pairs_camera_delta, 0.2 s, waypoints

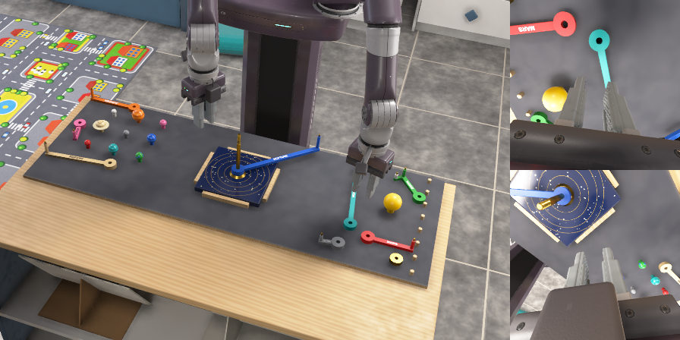R -123 -123 1595, -4 74 67, -76 42 -50, 22. L 257 44 1562, -5 75 66, -82 -40 40, 26. Base. Camera 1156, 5 -74 -67

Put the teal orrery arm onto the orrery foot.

R: position x=-45 y=+10 z=+10 rotation rx=-1.2 ry=+17.2 rz=+16.0 | L: position x=-17 y=+15 z=-8 rotation rx=+0.8 ry=-14.0 rz=-12.2 grip=-3 | base forward=+0 left=+0 turn_left=+0.0
